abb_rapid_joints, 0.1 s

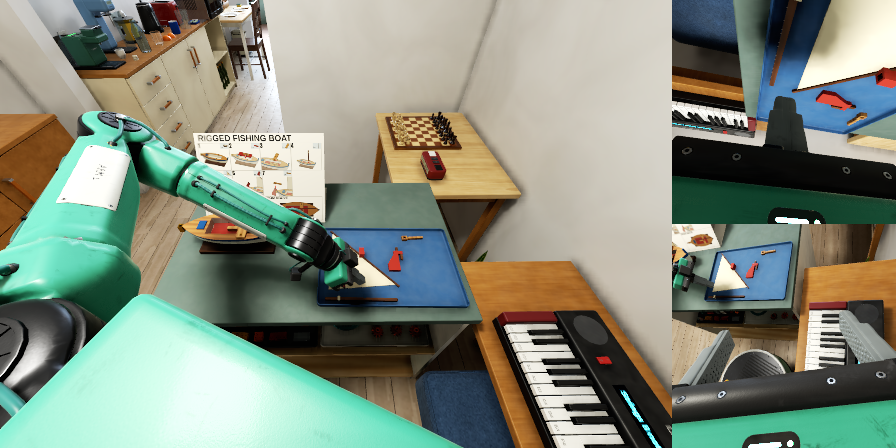R joints -13 62 59 127 -69 94 -3, 382 -439 436, 52 55 -66, 60 -78 -18, 110. L joints 89 49 -123 127 46 -31 -146, 458 105 102, 25 -53 -81, 90 43 0, 0. Torso joints 717. Base. Head 23 48. Camera 127 29 686, 61 26 -74, 39 -92 0
T_ROB_R: MoveAbsJ [-12.7,62.4,58.8,127.1,-69.0,94.4,-3.0], vmax, fine, tool0;
T_ROB_R: g_MoveTo 110.0;
T_ROB_L: MoveAbsJ [88.6,49.2,-122.5,126.8,46.2,-31.4,-146.4], vmax, fine, tool0;
T_ROB_L: g_MoveTo 0.0;
Set_torso [716.7];
Set_base [0.0,0.0,0.0];
Set_head [23.0,48.0];

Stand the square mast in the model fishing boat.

T_ROB_R: MoveAbsJ [-12.7,62.3,58.8,127.1,-68.9,94.4,-3.0], vmax, fine, tool0;
T_ROB_L: MoveAbsJ [87.7,46.4,-123.2,124.7,46.5,-29.7,-148.2], vmax, fine, tool0;
T_ROB_L: g_MoveTo 0.2;
